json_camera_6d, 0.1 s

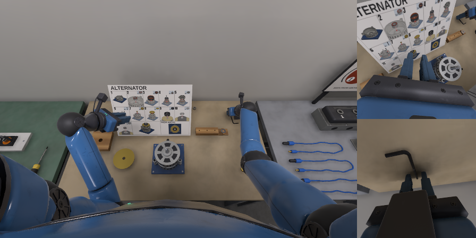R 328 -40 1009, -5 4 100, -100 7 -5, 25. L -230 -6 693, 42 -10 90, 80 50 -32, 20. Base. Camera 848, 0 -54 -84
{"right": {"position": [0.328, -0.040, 1.009], "rotation": [0.075, 0.997, -0.034, -0.996, 0.073, -0.052], "gripper": 0.025}, "left": {"position": [-0.230, -0.006, 0.693], "rotation": [0.418, -0.861, -0.291, 0.805, 0.499, -0.322], "gripper": 0.020}, "base": [0.000, 0.000, 0.000]}

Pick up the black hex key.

{"right": {"position": [0.328, -0.040, 1.010], "rotation": [0.075, 0.997, -0.034, -0.996, 0.073, -0.052], "gripper": 0.000}, "left": {"position": [-0.230, -0.006, 0.693], "rotation": [0.418, -0.861, -0.291, 0.805, 0.499, -0.322], "gripper": 0.020}, "base": [0.000, 0.000, 0.000]}
